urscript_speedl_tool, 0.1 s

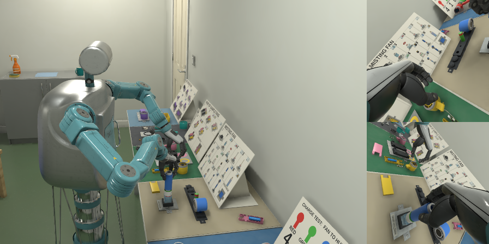R -56 767 1425, 0 100 -1, 67 1 74, 23, tips 15 28 124, 24 64 124, 6 69 125. L -24 787 1695, 0 100 0, -97 0 25, 30, tips 15 -24 125, 23 -69 125, 7 -69 125. Base. Camera 920, 1 34 94, 100 -2 0

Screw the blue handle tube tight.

speedl(in_tool([-0.005, 0.001, -0.001, 0.03, 0.01, 1.84]), a=5) # right
rq_move(233) # right
set_thumb([0.001, -0.011, 0.005]) # right
set_index([0.000, 0.000, 0.000]) # right
set_middle([0.000, 0.000, 0.000]) # right
speedl(in_tool([0.000, 0.000, 0.000, 0.00, 0.00, 0.00]), a=5) # left
rq_move(173) # left
set_thumb([0.000, 0.000, 0.000]) # left
set_index([0.000, 0.000, 0.000]) # left
set_middle([0.000, 0.000, 0.000]) # left
set_base([0.000, 0.000, 0.00])
